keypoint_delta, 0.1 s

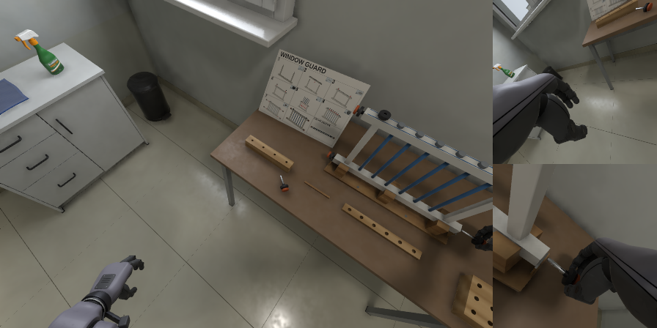R 818 791 145, 4 100 -3, 61 0 79, 25, tips 15 26 124, 22 67 125, 5 64 125, -12 43 56, -28 41 50. L -331 734 29, 2 100 1, 1 1 -100, 44, tips 15 -17 124, 23 -76 125, 5 -76 125, -11 -40 66, -27 -38 59. Base. Head -6 60. Camera 854, 0 87 50, 100 0 0

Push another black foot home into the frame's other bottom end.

R496500503512500511492500489t504527491i499484495m500489495r500500500l500500500 L500500500t500500500i500500500r500500500l500500500 B500500500
